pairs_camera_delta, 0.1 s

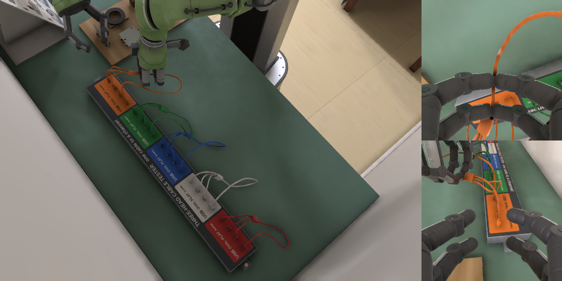R -308 -260 1001, 47 86 21, -82 51 -25, 33, tips 18 -25 146, 18 24 147, -18 24 147, -18 -25 146. L -165 -174 1004, -21 38 90, 23 91 -34, 0, tips 18 9 132, 18 -5 132, -18 -6 132, -18 7 132. Base. Camera 980, 6 -36 -93

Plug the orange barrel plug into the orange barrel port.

R: position x=+0 y=+0 z=+0 grip=+1 thumb thumb_x=+0 thumb_y=+0 thumb_z=+0 index index_x=+0 index_y=+0 index_z=+0 middle middle_x=+0 middle_y=+0 middle_z=+0 ring ring_x=+0 ring_y=+0 ring_z=+1 | L: position x=+0 y=+1 z=+0 thumb thumb_x=+0 thumb_y=-8 thumb_z=-5 index index_x=+0 index_y=+12 index_z=-9 middle middle_x=+0 middle_y=+12 middle_z=-8 ring ring_x=+0 ring_y=-12 ring_z=-7 | base forward=+0 left=+0 turn_left=+0.0
